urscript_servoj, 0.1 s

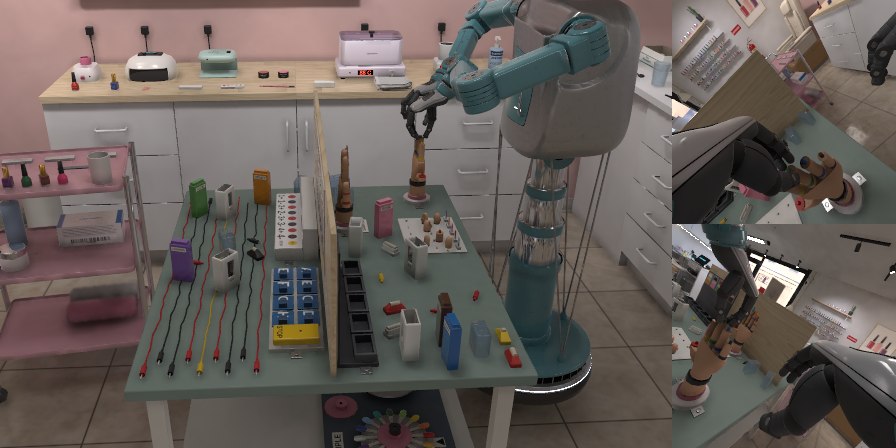R joints 49 75 -90 129 -24 -25 101, 385 -196 207, 28 36 -89, 84 36 41, 58, tips 15 10 124, 21 83 125, 4 83 125. L joints 73 15 -95 114 32 -95 99, 403 -2 222, 0 0 -100, -100 -1 0, 12, tips 15 -34 125, 21 -61 126, 4 -60 126. Torso joints 417. Base. Camera 765 1960 921, -5 -89 -45, -100 5 0
servoj([0.8634, 1.3118, -1.5753, 2.2544, -0.4133, -0.4393, 1.7678]) # right
rq_move(100) # right
set_thumb([0.015, 0.010, 0.124]) # right
set_index([0.021, 0.083, 0.125]) # right
set_middle([0.004, 0.083, 0.125]) # right
servoj([1.2823, 0.2601, -1.6575, 1.9878, 0.5604, -1.6650, 1.7266]) # left
rq_move(223) # left
set_thumb([0.015, -0.034, 0.125]) # left
set_index([0.021, -0.061, 0.126]) # left
set_middle([0.004, -0.060, 0.126]) # left
set_torso([0.417])
set_base([0.000, 0.000, 0.0000])

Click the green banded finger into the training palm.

rq_move(246) # left
set_thumb([0.015, -0.037, 0.125]) # left
set_index([0.021, -0.054, 0.126]) # left
set_middle([0.004, -0.056, 0.126]) # left
